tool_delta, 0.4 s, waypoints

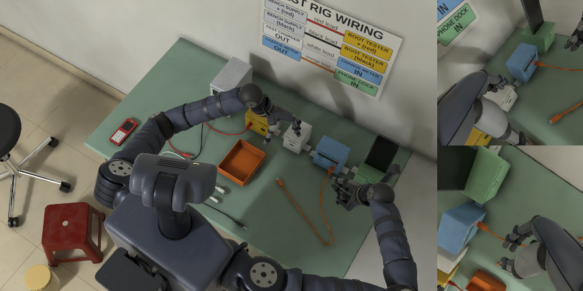R 320 1446 718, -65 36 66, 36 92 -15, 14, tips 15 32 124, 24 61 126, 6 62 125, -10 40 66, -21 39 60. L 158 1411 864, 0 96 -28, -92 -11 -38, 96, tips 15 12 123, 21 -106 124, 4 -106 125, -13 -107 122, -28 -104 102. Base. Camera 1569, -3 86 51, 100 3 0

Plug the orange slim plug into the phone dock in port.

R500499499500500500501t500500499i501499500m500500500r500500500l500501499 L501500500500500500500
